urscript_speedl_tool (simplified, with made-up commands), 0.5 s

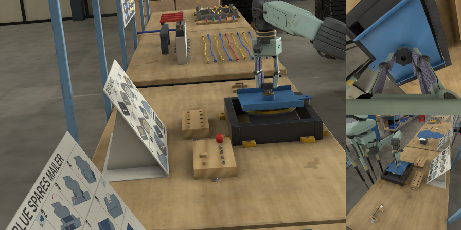R 276 461 1786, 0 100 0, -85 0 53, 42. Base. Camera 614, -3 29 96, 100 9 0

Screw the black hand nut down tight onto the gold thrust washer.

speedl(in_tool([0.001, -0.001, 0.000, -0.01, 0.00, 2.18]), a=5)
rq_move(186)
set_base([0.000, 0.000, 0.000])
